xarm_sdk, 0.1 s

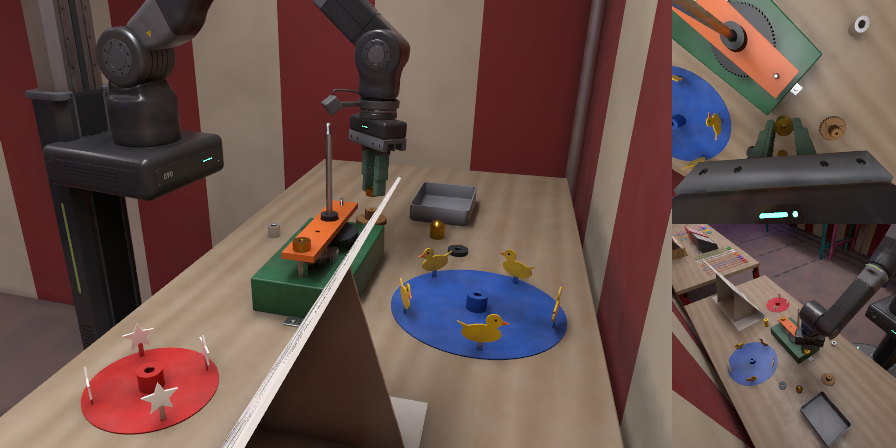R 613 -39 117, -1 -6 -100, -81 58 -3, 25. Base. Camera 959 -911 426, -40 83 -38, 90 43 -1
arm.set_servo_cartesian([612.6, -39.3, 117.5, -178.5, -3.5, -125.8])
arm.set_gripper_position(191)
base.move(0.0, 0.0, 0.0)

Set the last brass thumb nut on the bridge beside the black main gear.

arm.set_servo_cartesian([595.6, -55.9, 136.8, -178.5, -3.5, -116.3])
arm.set_gripper_position(7)
base.move(0.0, 0.1, 0.0)
